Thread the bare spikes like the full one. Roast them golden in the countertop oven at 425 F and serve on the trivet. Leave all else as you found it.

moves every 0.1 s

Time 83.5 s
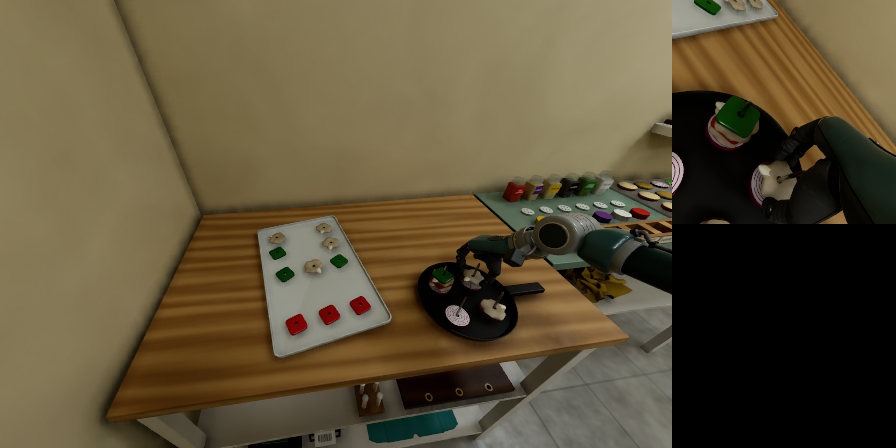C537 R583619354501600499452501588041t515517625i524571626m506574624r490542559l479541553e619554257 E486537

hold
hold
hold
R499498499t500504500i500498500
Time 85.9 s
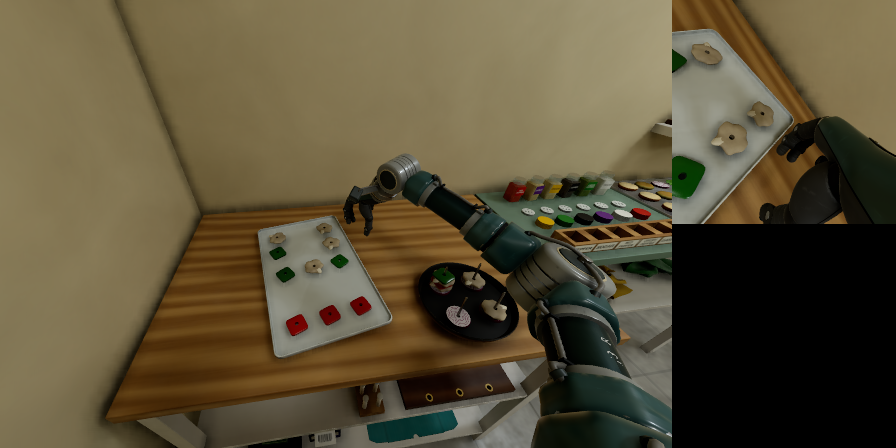C537 R513609393500600499444501583056t515511625i524581626m507582625r490540566l478539560e581575310 E486537

R452508524
R453509524501498500500
R455508523
R463506519501499500500
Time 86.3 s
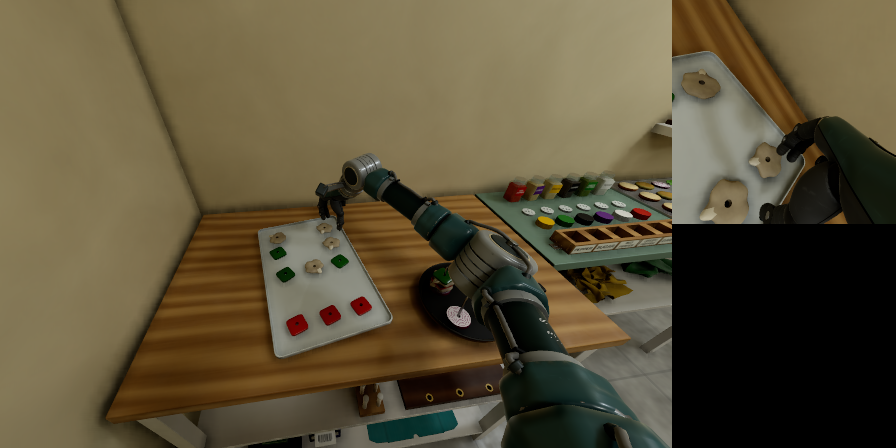C537 R494613403500600499442501581056t515511625i524581626m507582625r490540566l478539560e561576318 E486537

R472504513
R485502506501499500500
hold
hold
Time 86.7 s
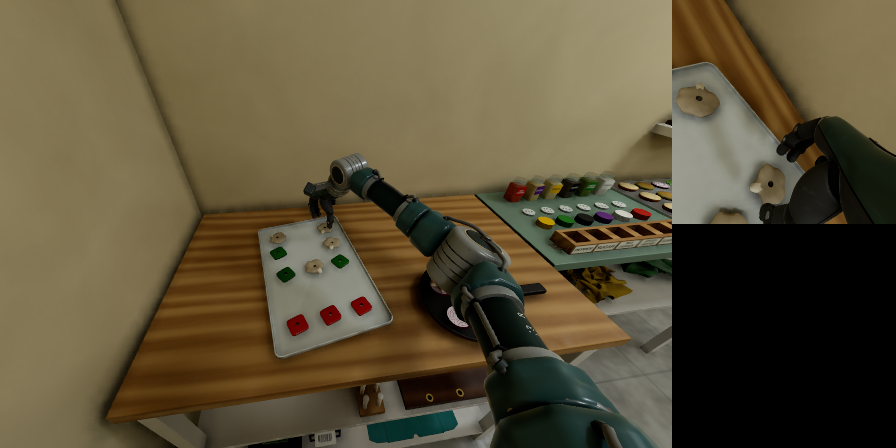C537 R489614406500600500441500581056t515511625i524581626m507582625r490540566l478539560e552576321 E486537

hold
R500510502500501500500
R501520504
R501525504
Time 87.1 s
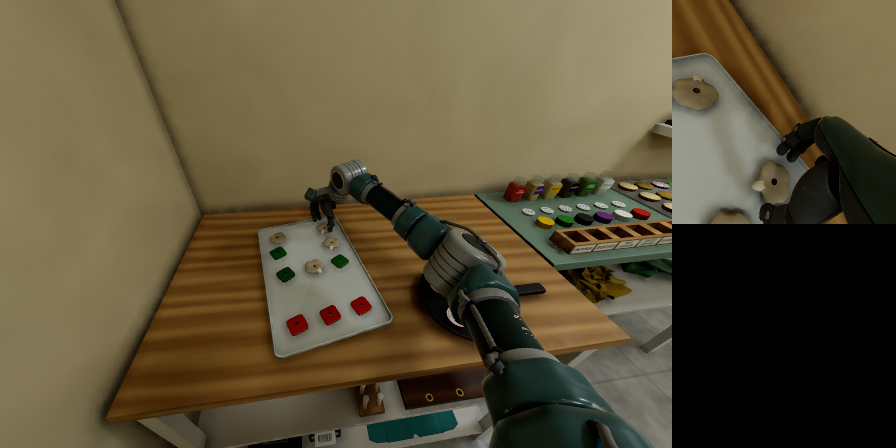C537 R490618407500600500442500581056t515511625i524581626m507582625r490540566l478539560e551577321 E486537

R501519502
R500511499
R499503498
Rm500501500
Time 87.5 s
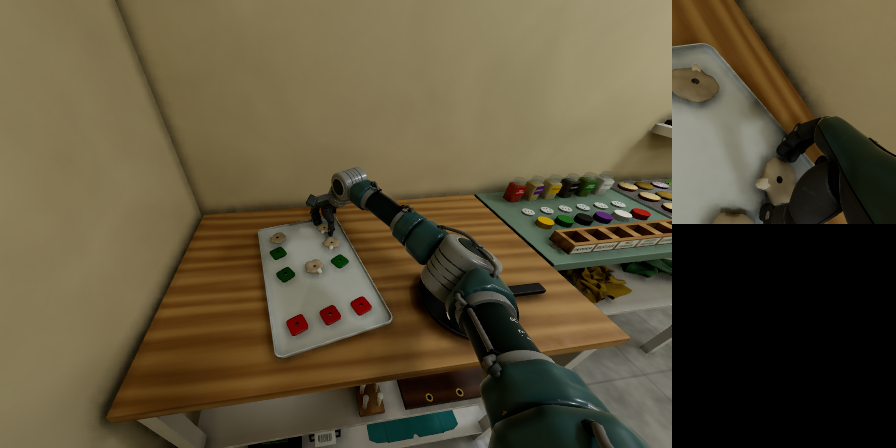C537 R490623408500600500442499581055t515511625i524581625m506581625r490540566l478539560e550580321 E486537

Ri500501500
Rt500503500i500497500m500498500
R500501498t500505500i500495500m500495500
R500500498
R500499498t500505500i500495500m500495500
Rt500504500i500495500m500496500
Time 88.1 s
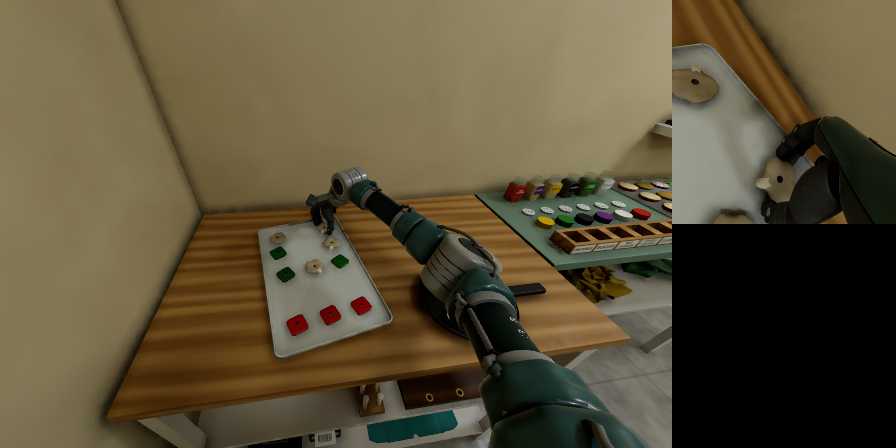C537 R490623408500600500442500581047t515516625i524578626m506576625r490540566l478539560e550579320 E486537

Rt500504500i500495500m500495500
Rt500499500i500494500m500501500
Ri500494500m500501500
Rt500501500i500499500m500499500
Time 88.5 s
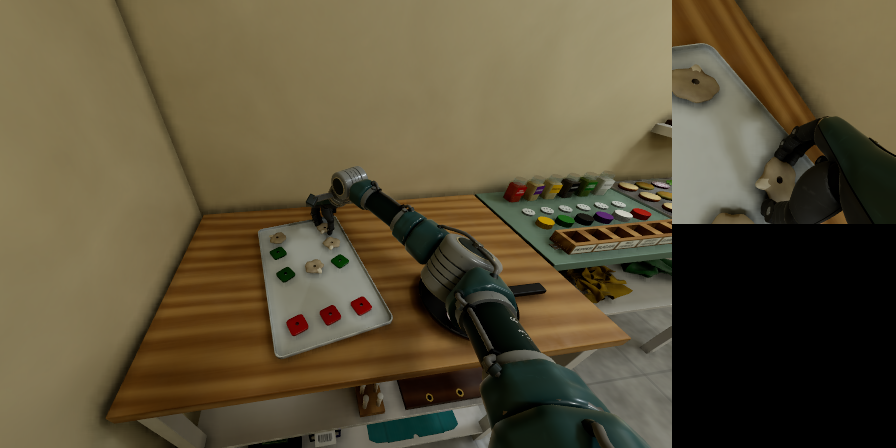C537 R490623408500600500442500581045t515515625i524573626m506576625r490540566l478539560e550579320 E486537

Rt500507499i499499499m500497499r500500499l501501499
Rt500511498i499498499m500495499r500500497l501500497
R499499498
R499495498t500508499i500496499r500500497l501500497e500495501
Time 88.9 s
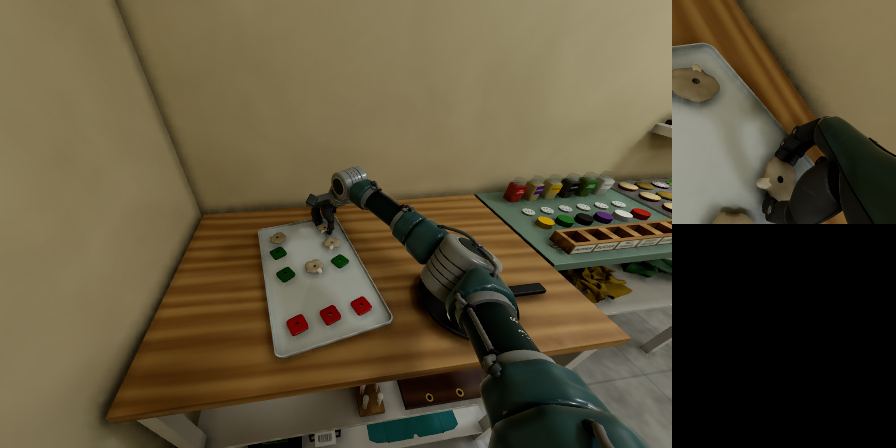C537 R490623408500600500442500581042t515518624i524573625m506575625r490540563l479539557e550579320 E486537

R500483497t501506499r500500497l501500497
R504471495
R515468483i499497500r499500497l500500498
R527473471500501500500
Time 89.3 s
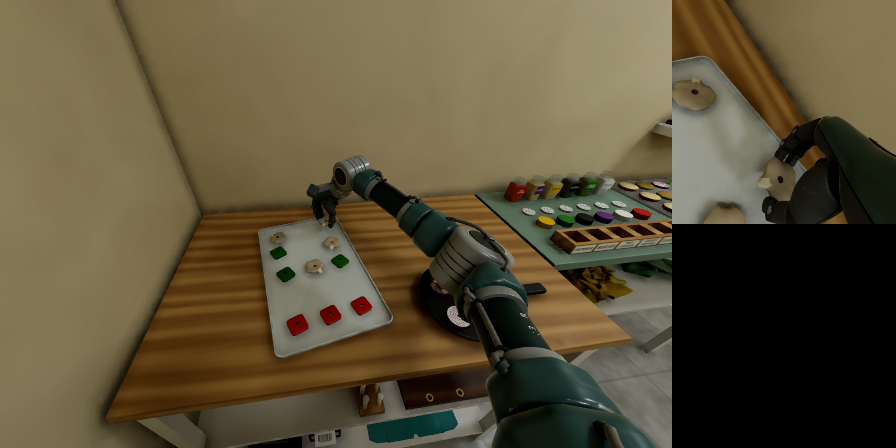C537 R492613405500600500442500581041t515518624i524573625m507574625r490540560l479539554e556575320 E486537

R536482463
R539488460r500501498l500501499
R539491459e552498476
R538491458499501500500
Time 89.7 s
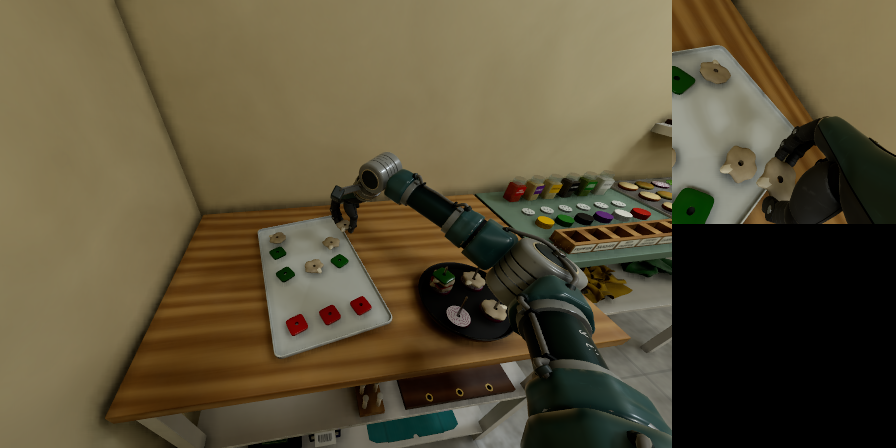C537 R507607390500600501443500582041t516518624i523573625m507574625r490541558l479540553e577576312 E486537

R539492458r500502499l500501499
R539492458
R539491459
R539491459
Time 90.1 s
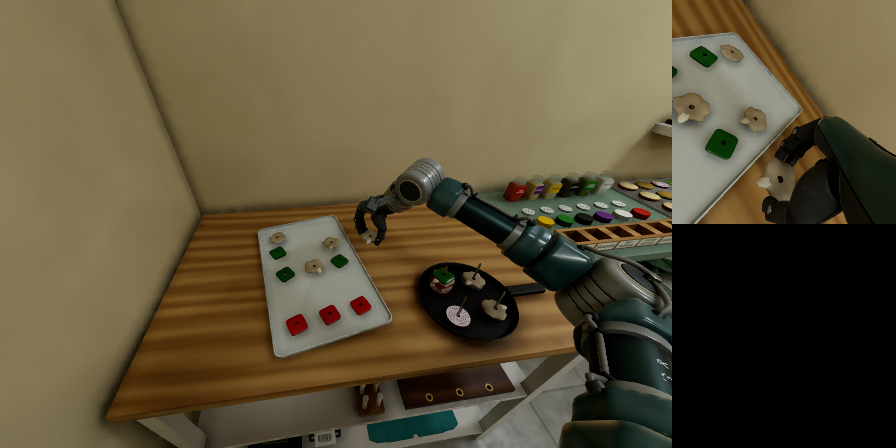C537 R523604373500600501443500582041t516518624i523573625m507574625r490543557l478541552e596573299 E486537

R539491458499501500500
R539491458
R539492459
R540494459
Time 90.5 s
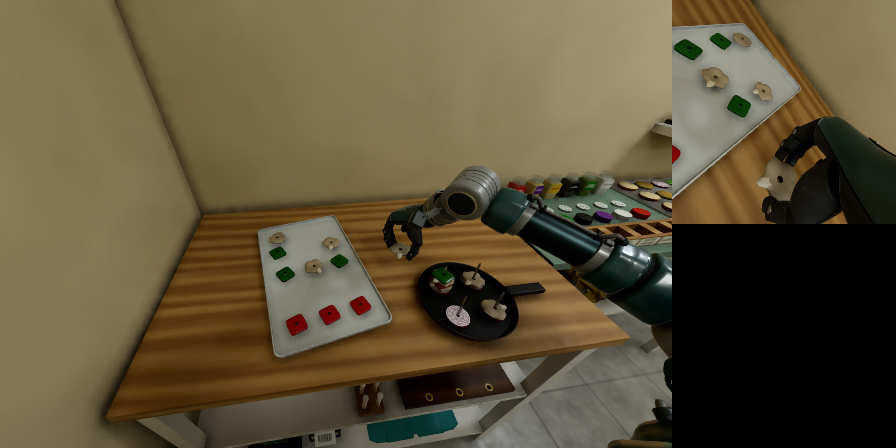C537 R539601357500600500444500583041t516518624i523573625m507574625r490543557l478541552e611567280 E486537

R540495459
R539497459500501500500
R538499459
R536501461499501500500t499506499i500497499e510469441
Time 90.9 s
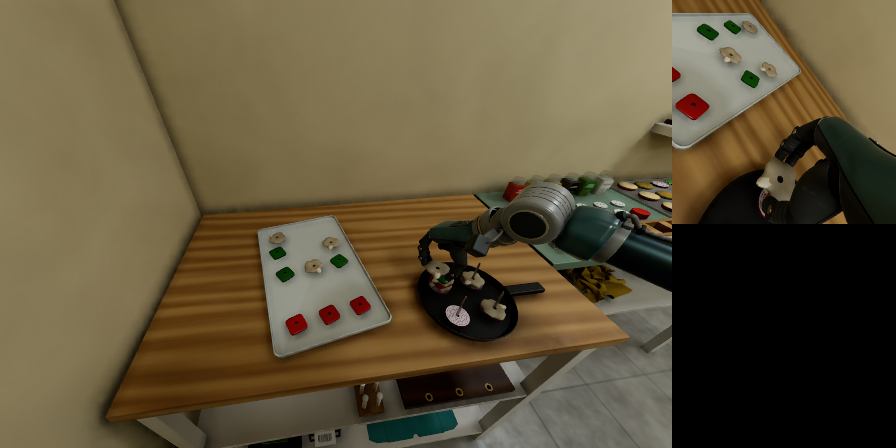C537 R555600340500600501445500583041t516518624i523573625m507574625r490543557l478541552e620553256 E486537

R530501467e504478452
R522501476
R512500487
hold
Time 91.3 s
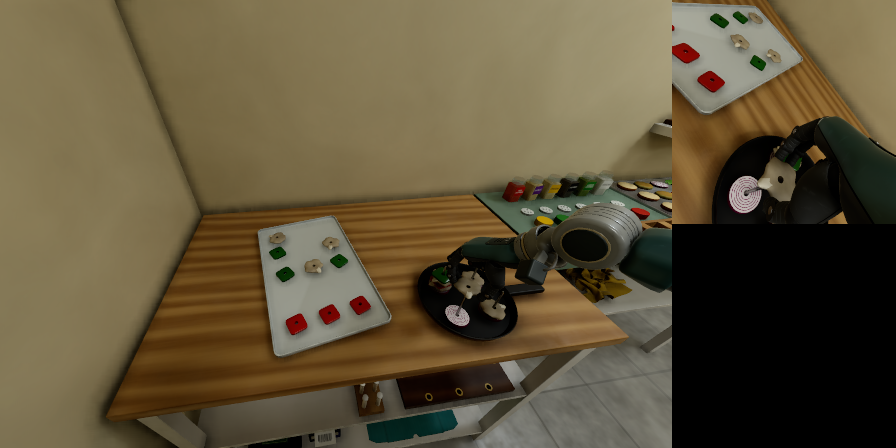C537 R565600330500600500445500584041t514518624i524572625m507574625r490543557l478541552e620546241 E486537

R499500500
Rt501507500i500497500
hold
hold
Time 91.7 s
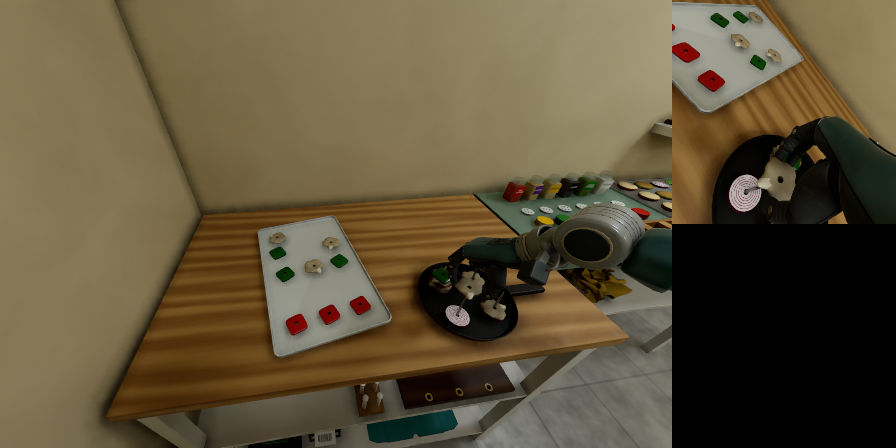C537 R565600330500600500445500584041t515518624i524572625m507574625r490543557l478541552e621546241 E486537

R499504498
R498509497
R498512497
R499512498
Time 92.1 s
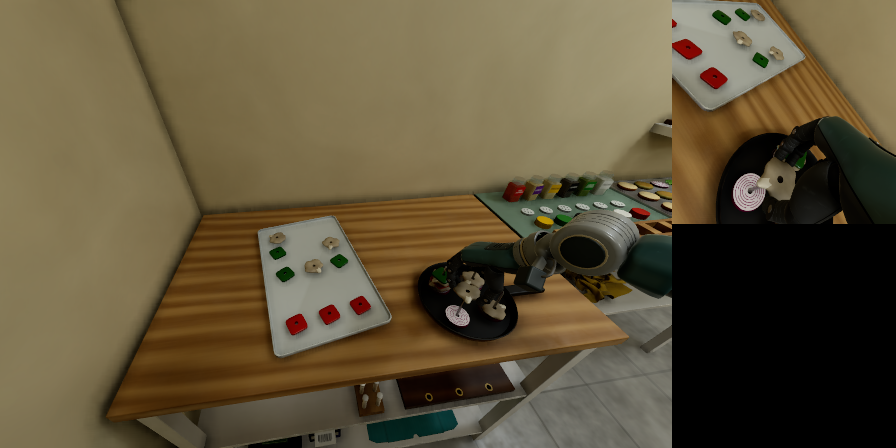C537 R565603330500600500445501584041t515518624i524572625m507574625r490543557l478541552e620546241 E486537

R499511499
R499513499
R499519499
R499526499
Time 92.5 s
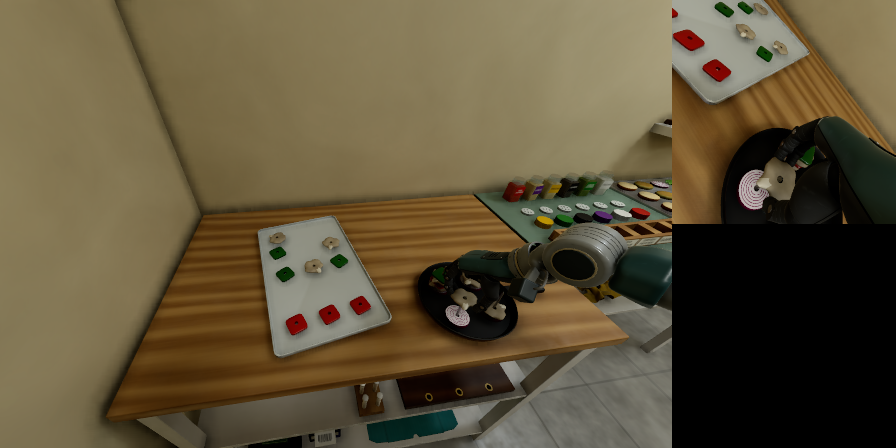C537 R565609330500600500445500584041t515518625i524572625m507574625r490543557l478541552e620546242 E486537

R499528499
R499524499
R499514499
R499505499
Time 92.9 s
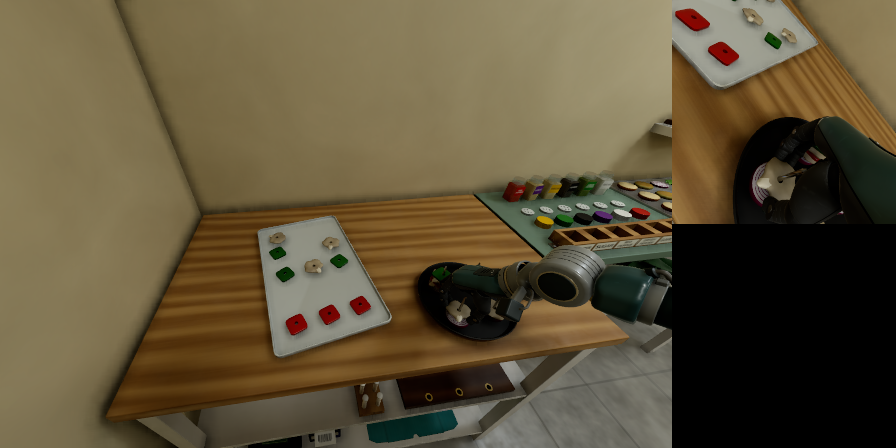C537 R565619330500600499445501584041t515518625i524572625m507574625r490543557l478541552e620546244 E486537

hold
hold
R499498499t501505499i500498499
R499495499t500502500i500499500m500499500
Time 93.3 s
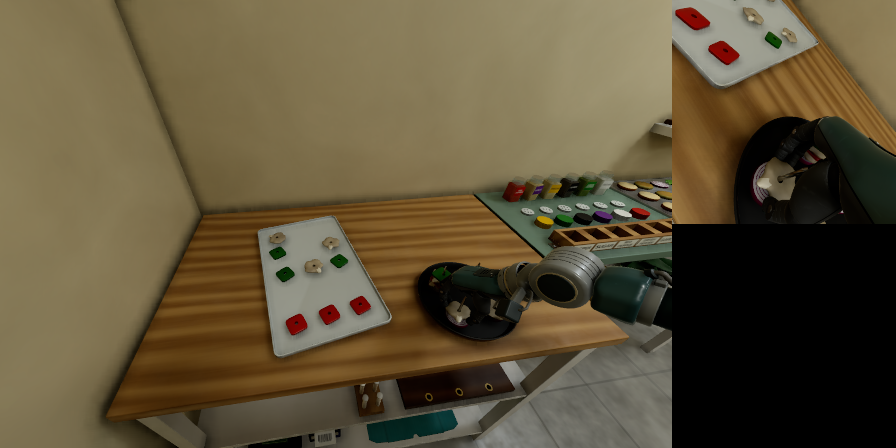C537 R565619330500600500445500584041t515518624i524573625m507574625r490543557l478541552e620546244 E486537

R499483500t500499500i500501500m500501500
R498470500t500499500i500501500m500502500
R494457499t500498500i500502500m500502500
R486453499t500498500i500503500m500503500
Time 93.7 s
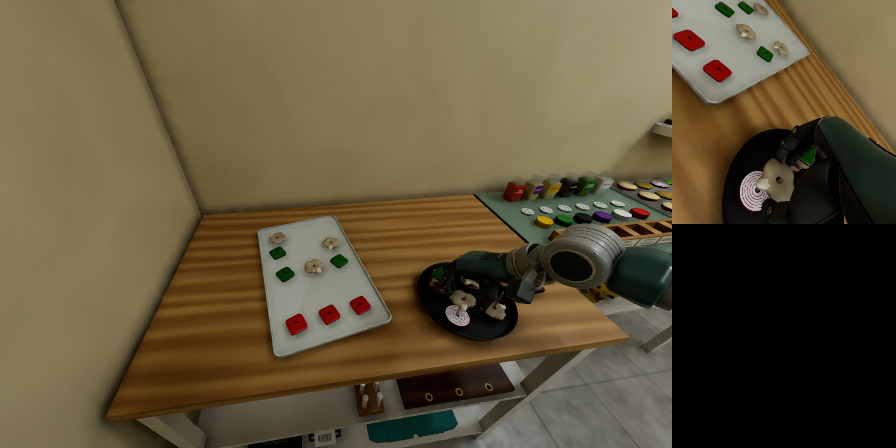C537 R564606330500600500445500584045t515516625i524574625m507576625r490543557l478541552e620545242 E486537

R469466498t500495500i500507500m500505500r500499501l500500501
R453485498500501500500t500496500r500498504
R444500498t500498500m500503500r500499504l501498505
R443506498500501500500r500499503
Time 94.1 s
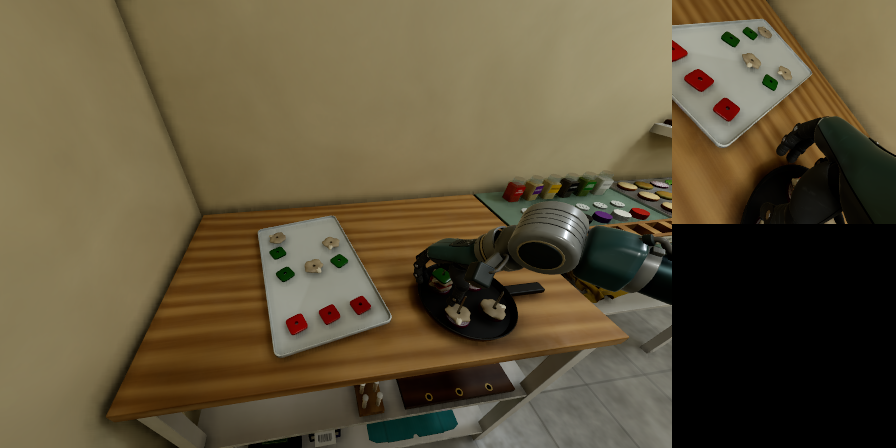C537 R545600329500600500446500584054t515512625i524581625m507581625r490541561l479540555e620550252 E486537

R443509497500501500500r500500502l500500503
R443510496r500500502l500500503
R443510496r500500502l500500502e476533557
R443510497500501500500r500500502
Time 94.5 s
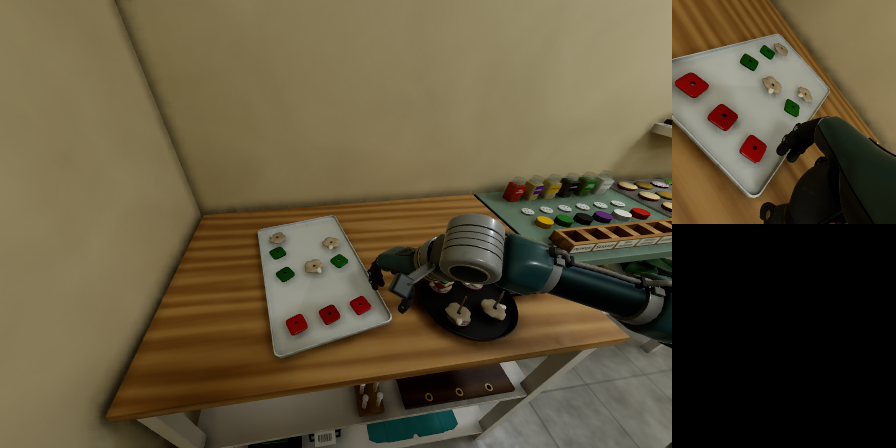C537 R523605328500600499447501585054t515512625i524581625m507581625r490541563l479539558e614564275 E486537

R443510497501501500500r500500502l500500501
R443511496r500500502
R444510495501501500500
R444510496r500499501
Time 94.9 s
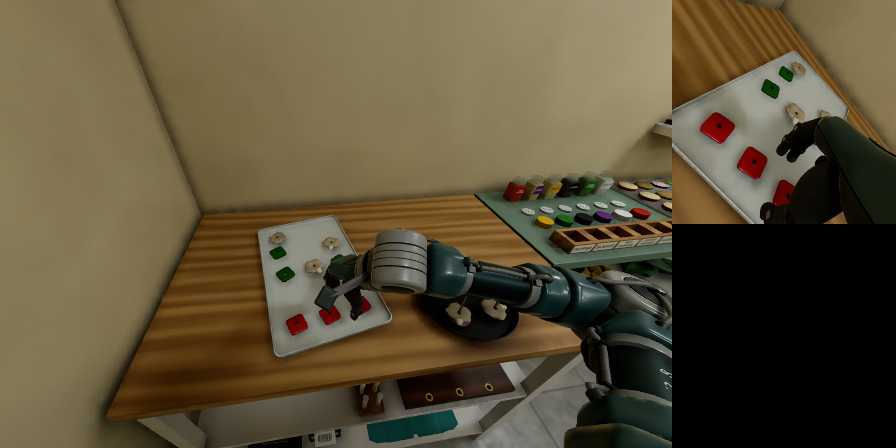C537 R500609327500600500448500586054t515512625i524581625m507581625r490541565l478539559e596577297 E486537

R445510496500501500500
R447510496
R456508496
R467506496
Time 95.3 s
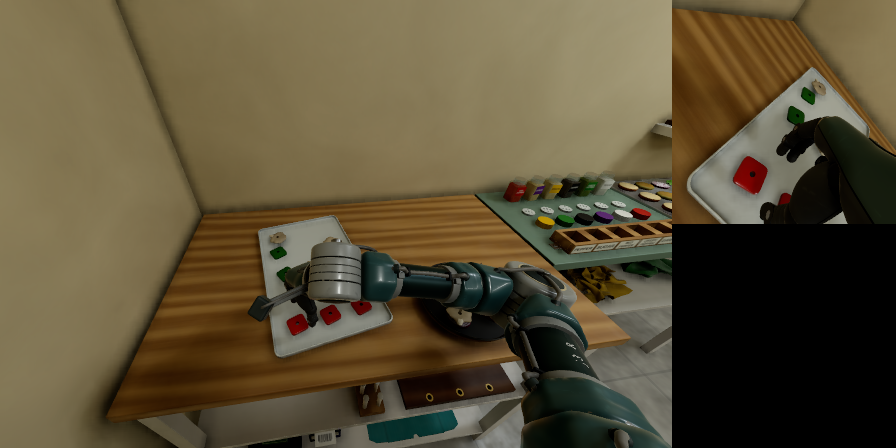C537 R482613326500600499449501586054t515512625i524581625m507581625r490540566l478539559e575586310 E486537

R483503498
R494501498
hold
hold
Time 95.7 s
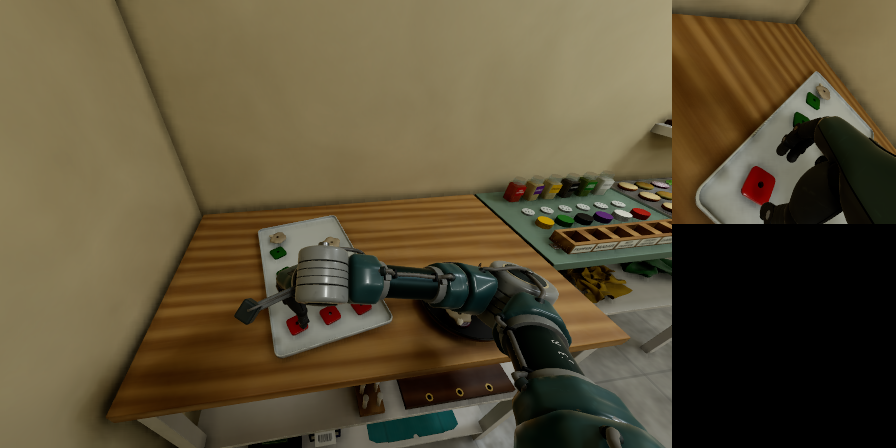C537 R478613326500600499449501586054t515512625i524581625m507581625r490540566l478539559e570587312 E486537

R498511498t500503500i500498500m500497500
R497521496t500504500i499498500m500498500e503506496
R497525496t500508499i499496500m500497499r500500498l501500498e503508495
R499520497t500501500i500499500m500499500r500501500l501500500
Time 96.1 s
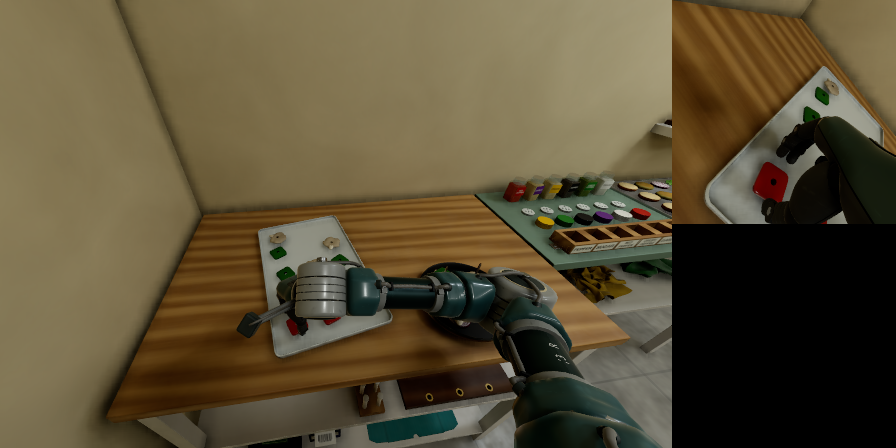C537 R477621325500600500449501586046t515518624i523578625m507578625r490540565l479539558e571589311 E486537

R499512498r500500501
hold
R499501499l500500501
hold
Rt500503500i500498501m500498501
R500500499t500505500i500496500m500496500
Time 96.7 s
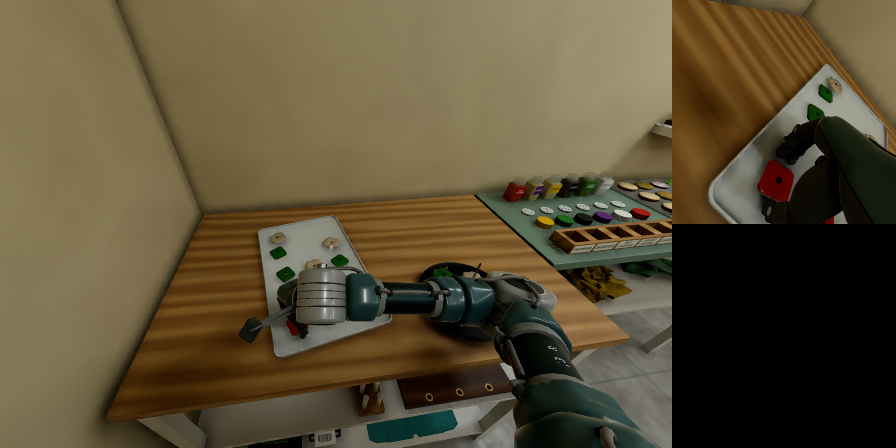C537 R477623325500600500449500586046t515517625i524577626m507577625r490540566l479539560e571591310 E486537

R500499499i500495500m500495500
Rt500505500i500494500m500495500
Rt500504500i500495500m500495500
Rt500501500i500495500m500495500
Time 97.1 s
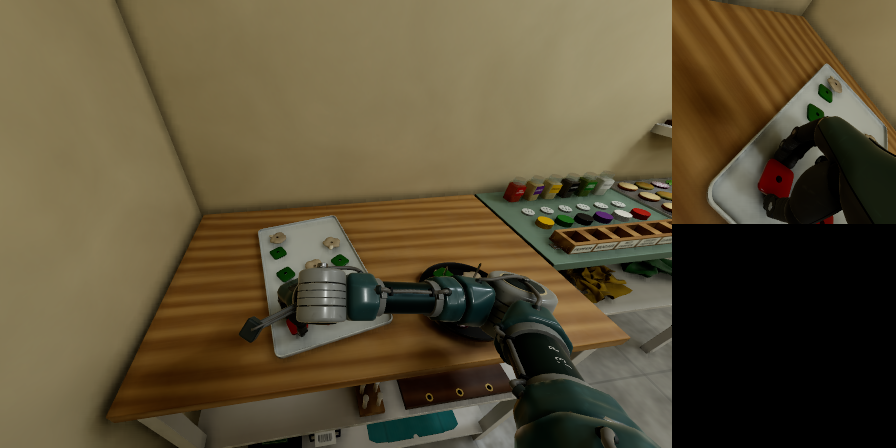C537 R477623325500600500449500586036t515521625i524572626m507572625r490540566l479539560e571591310 E486537

Rt500502500i500499500m500499500
Rt500507498i499498499m500499499r500501498l500500498
Rt501509498m500499499r500500497
Rt501509498i499496499m500496499l501500497
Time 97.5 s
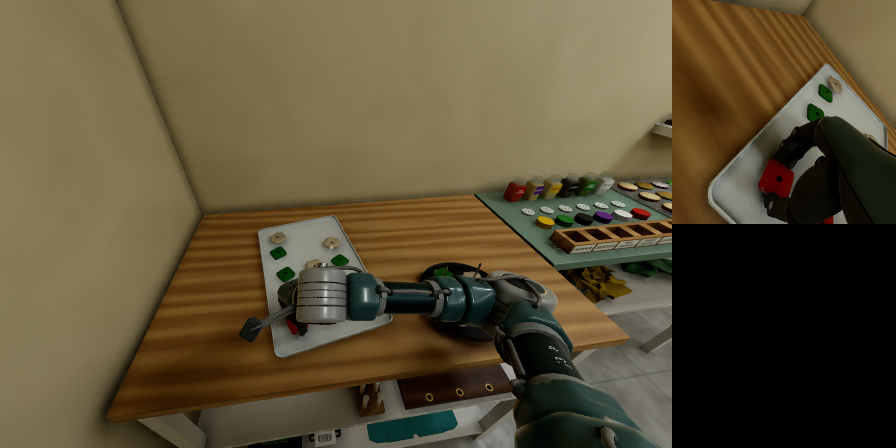C537 R477623325500600500449500586035t515522624i523572625m507572625r490540565l479539558e571591310 E486537

Rr500500497
R499499499i500495499r500500497l501500497
R499495499t500507499r500500497
R501483499r500500497l500500498
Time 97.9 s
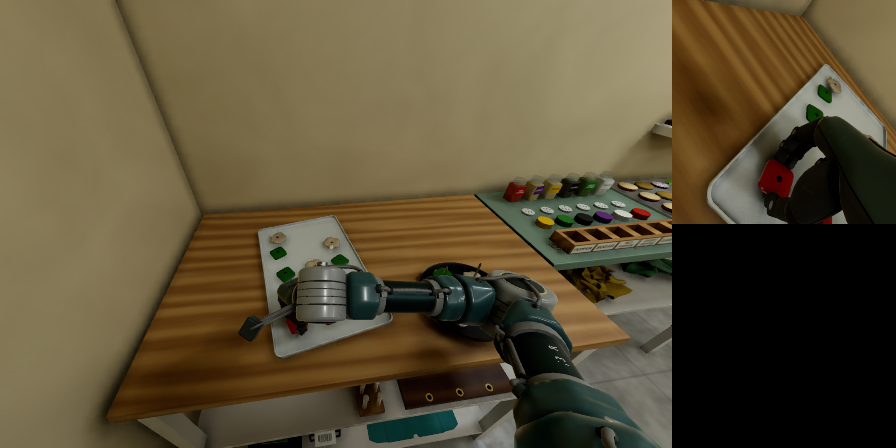C537 R477622325500600499449501586034t515523624i524571625m507571625r491540561l479539555e571590310 E486537

R505472499
R521469500r499501498l500501498
R538473502
R550480503
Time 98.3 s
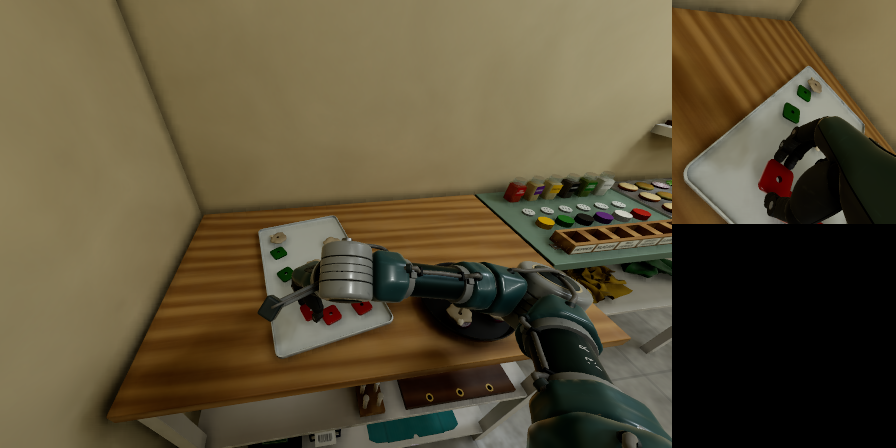C537 R488610326500600500449500586034t515522624i524571625m507571625r490541559l479540553e579584309 E486537

R554486503500501500500i500497500r500501499l500501499
R555490504
R555490504
R554490504r500501499
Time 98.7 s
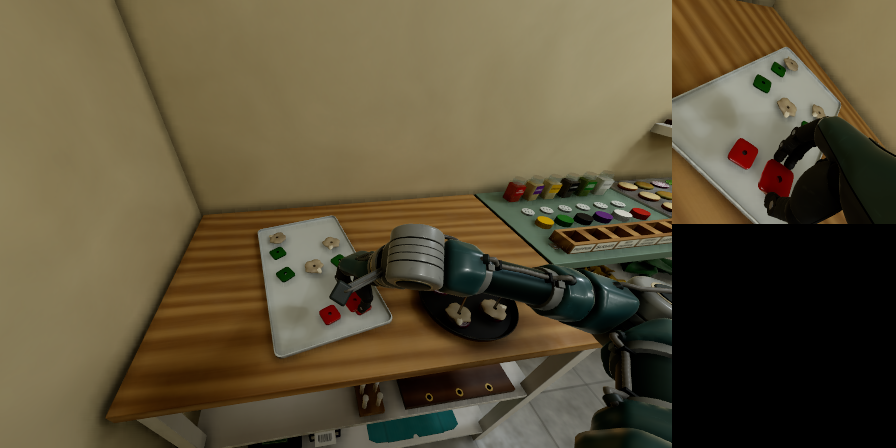C537 R511606328500600500450500586034t515523624i524571625m507571625r490541558l479541552e600576293 E486537

R554489503
R555490503
R556490503500501500500
R556491503
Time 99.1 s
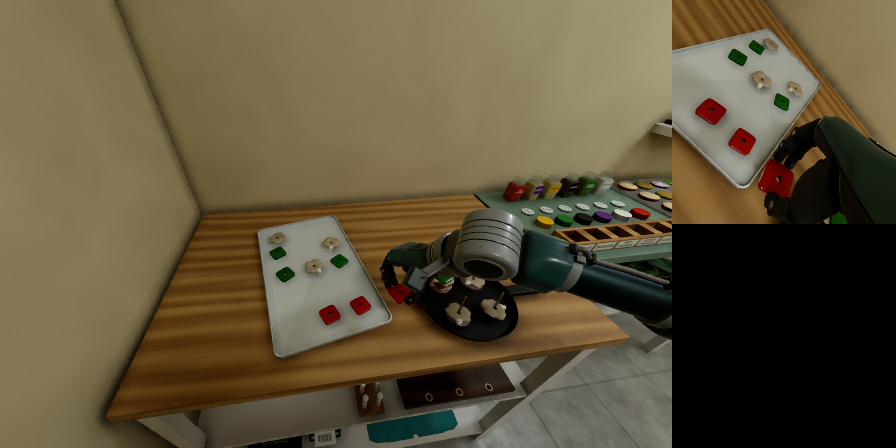C537 R531602329500600500450500587034t515523624i524571625m507571625r490542557l479541552e616562270 E486537

R555492503
R555494503e509470449
R556496503499501500500
R556498504
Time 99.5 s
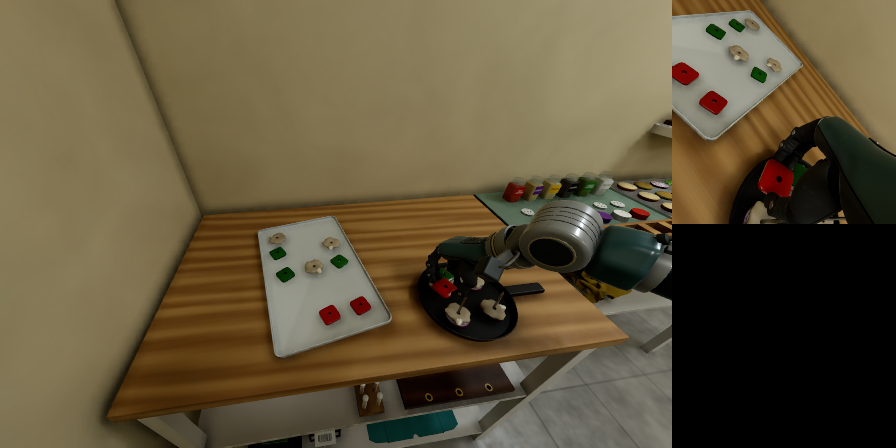C537 R557600331500600499451500587034t515523624i524571625m507571625r490542557l479541552e620549249 E486537

R556500503
R555501503
R552501503
R543501503501500499500
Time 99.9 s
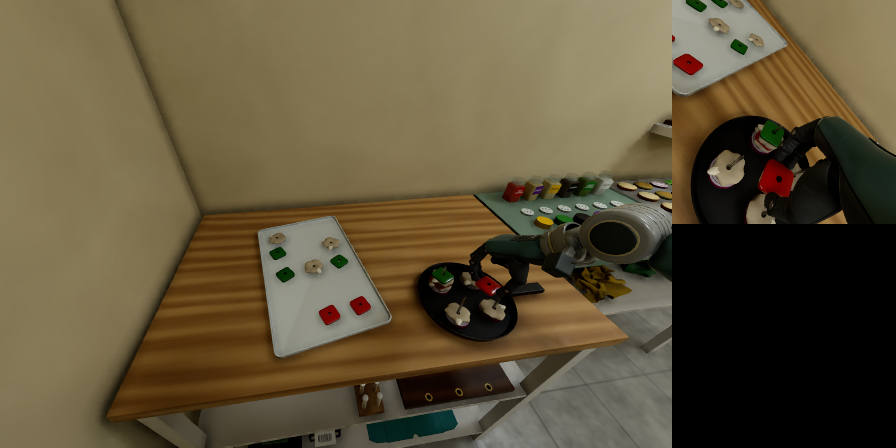C537 R579600333500600500451500587034t515523624i524571625m507571625r490542557l479541552e620544237 E486537

R532501502
R517501500
hold
hold
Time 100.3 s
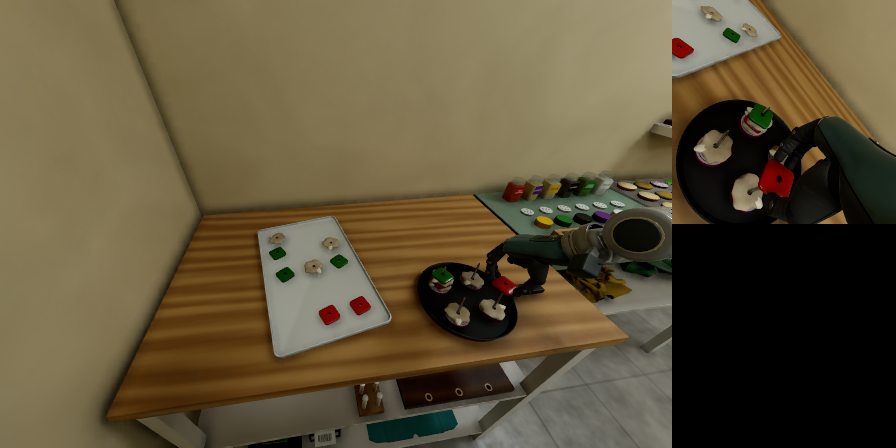C537 R585601333500600500451500587034t515523624i524571625m507571625r490542557l479541552e620543235 E486537

hold
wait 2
R498500500t502507499i499496499m499496499
hold
hold
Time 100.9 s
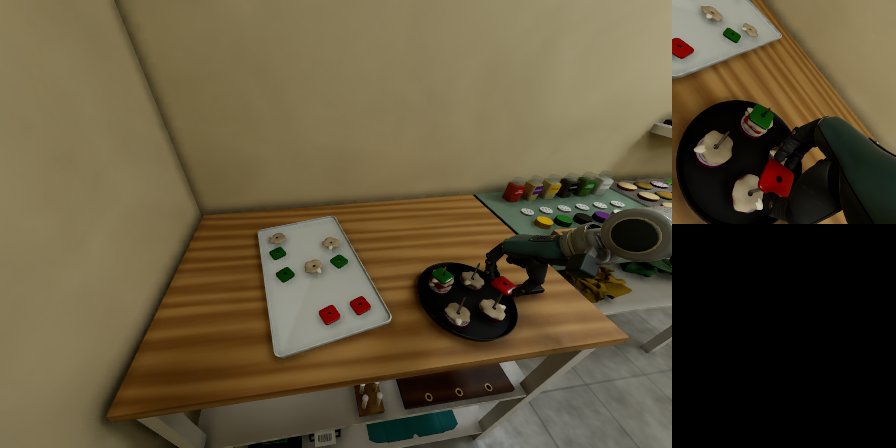C537 R585601333500600500451500587034t515522624i524571625m506571625r490542557l479541552e620543235 E486537

hold
R500504499
R501508498
R501510498t499508499m500497499
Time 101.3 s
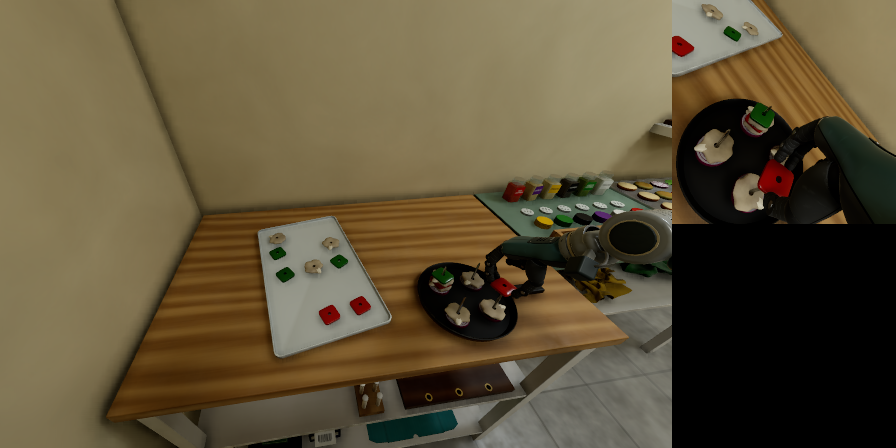C537 R586602333500600500451500587034t516522624i523570625m506570625r490542557l479541552e620543235 E486537

R500510498
R499510499
R499511499
R499515500e501506503
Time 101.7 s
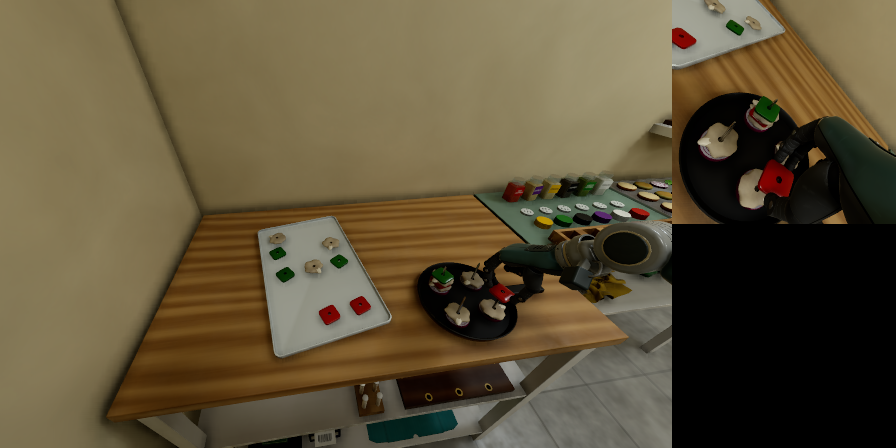C537 R586607333500600500451500587033t515522625i523570625m506570625r490542557l479541552e620543235 E486537

R499520500
R499523500
R499521500
R499513500
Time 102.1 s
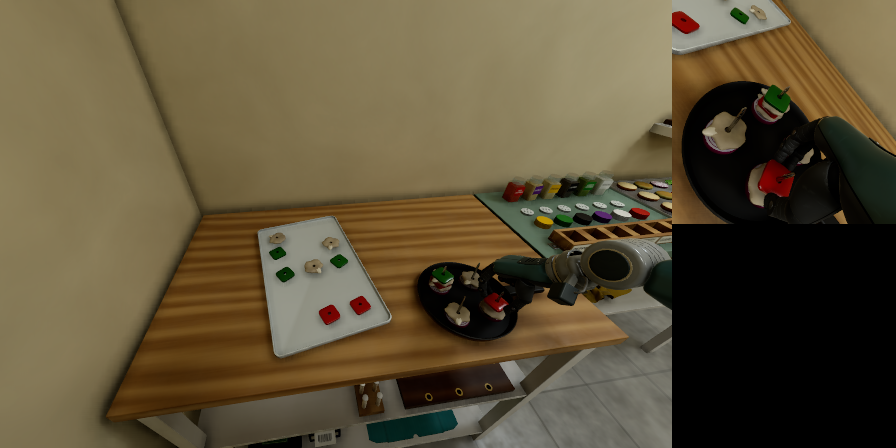C537 R586615333500600500451500587033t515522625i523570625m506570625r490542557l479541552e620545237 E486537

R499505500
hold
hold
R499498500t500506499i500498500m500498499
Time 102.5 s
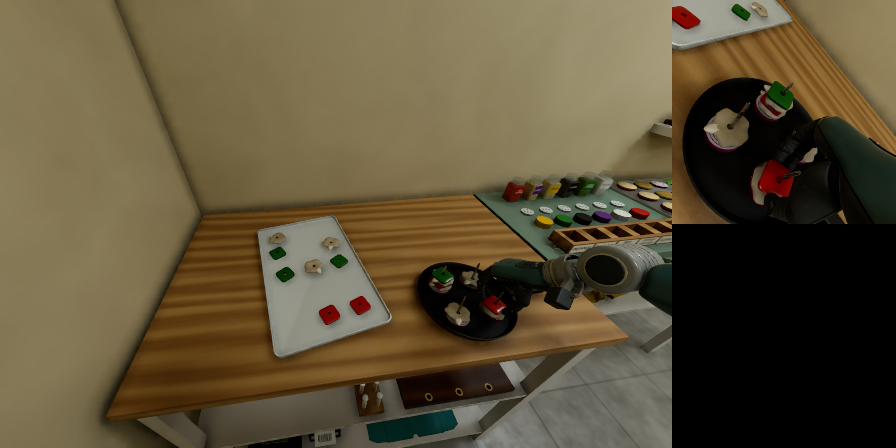C537 R586617333500600500451500587033t515522625i523570625m506570625r490542557l479541552e620545238 E486537

R499495500t500502500i500499500m500499500
R499484500t500499500i500501500m500501500
R497472500t500499500i500501500m500501500
R491461500t500498500i500502500m500502500
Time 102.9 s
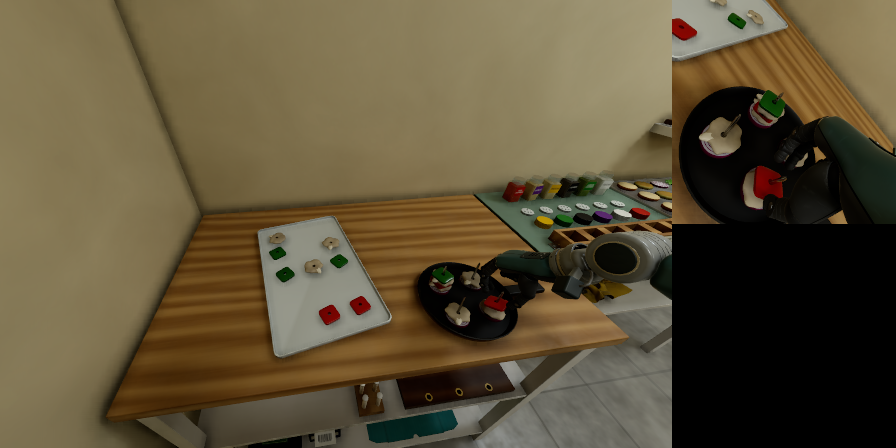C537 R585609333500600500451500587036t515520625i524571625m506571625r490542557l479541552e620544236 E486537

R481460500t500497500i500504500m500504500r500500501l500500501
R466472502t500494500i500506500m500507500r500500502
R452488503t500496500i500506500r500498506l501497503
R445498504l501497504
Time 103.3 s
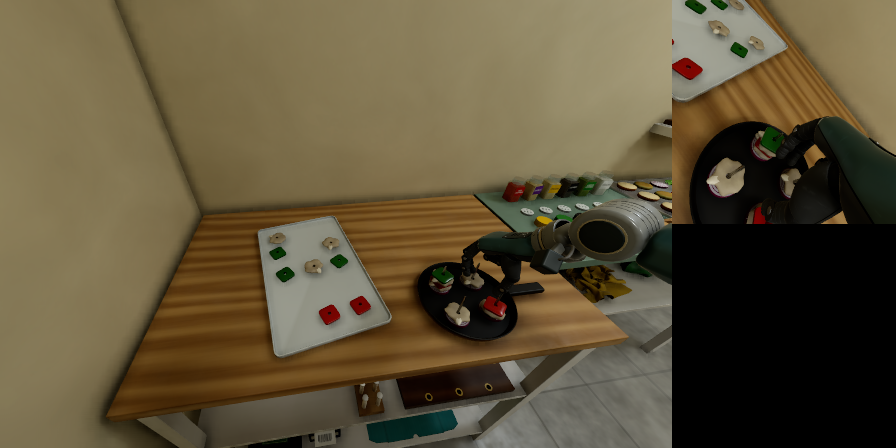C537 R571599334501600500451500587047t515516625i524577625m506577625r490541561l479539554e620544240 E486537

R444501504r500500504
R445503503r500500502
R445505503r500500502l500500502
R445509503r500500502
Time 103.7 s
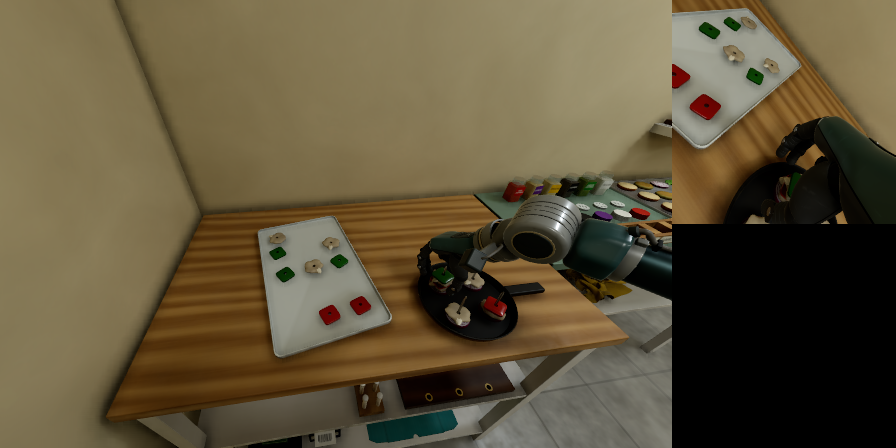C537 R549601336501600500451500587048t515515625i524578625m506578625r490540565l479538558e620552255 E486537

R445512503500499500500
R447515502l500501501
R448517502
R450518502l500501501e476529544
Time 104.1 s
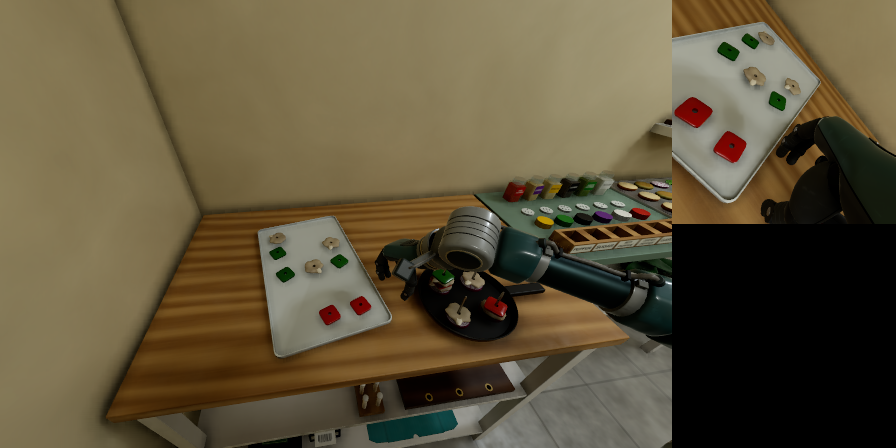C537 R530607337501600500451501587048t515515625i524578625m506578625r490541566l479539559e613566275 E486537

R452518502
R460514501
R470511500
R485506499
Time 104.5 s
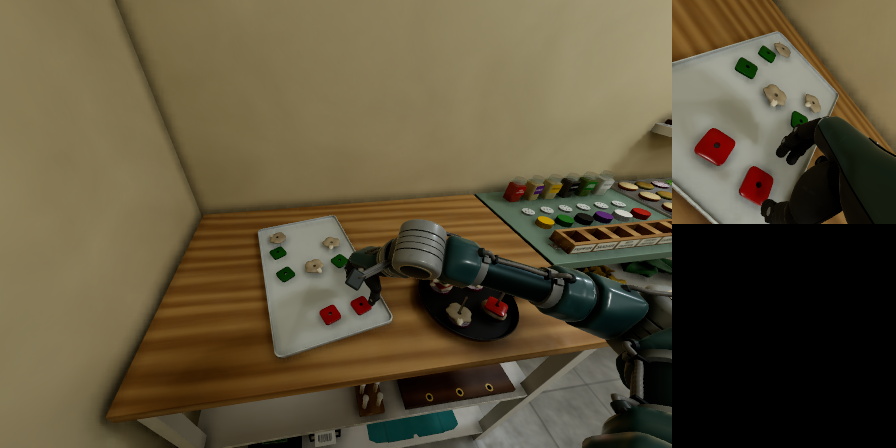C537 R514613338500600499450501587048t515515625i524578625m506578625r490541566l479539559e603575290 E486537

R495502499
hold
hold
hold
hold
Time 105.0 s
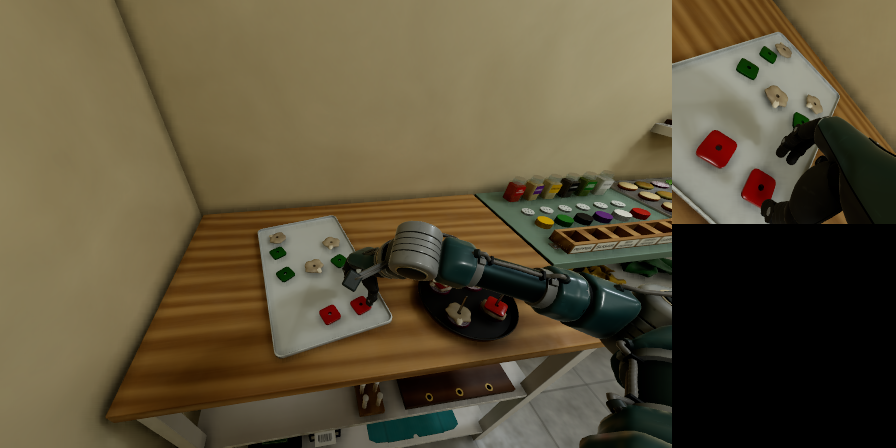C537 R513613338500600500451501587048t515515625i524578625m506578625r490541566l479539559e602576291 E486537

hold
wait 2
R499510497
R499521495
R499525495
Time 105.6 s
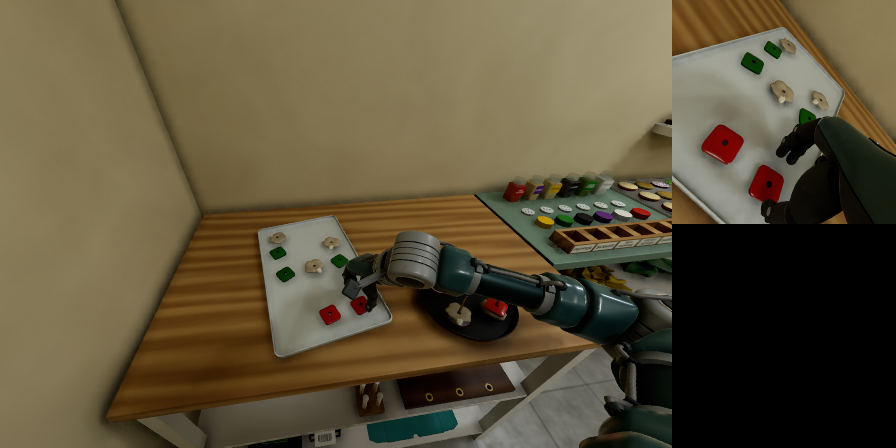C537 R513619337500600499450501587048t515515625i524578625m506578625r490541566l479539559e603578290 E486537

R500520497
R499512498
hold
hold
R499500499t500504499i500498500m500498500
